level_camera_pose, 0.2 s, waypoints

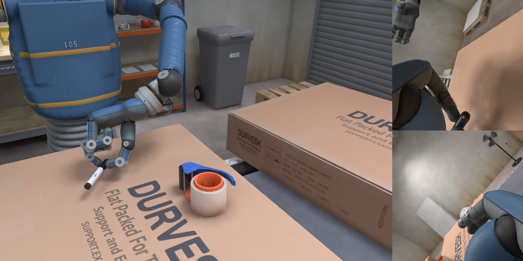R -705 268 920, 98 9 15, 15 5 -99, 154, tips 26 -17 196, 37 167 199, 7 168 200, -22 168 194. L -276 525 816, -20 79 -58, 98 17 -11, 2, tips 30 -54 176, 33 -91 179, 11 -72 101, -18 -69 90. Camera 1510, 0 45 89, 100 0 0
R324567480598509515515505401154t500500500i500500500m500500500r500500500 L431631454480579442598517489002t500500500i500500500m500500500r500500500

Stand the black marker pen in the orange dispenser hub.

L435624452479579442595531507000t501490495i502510495m500501500r500500501
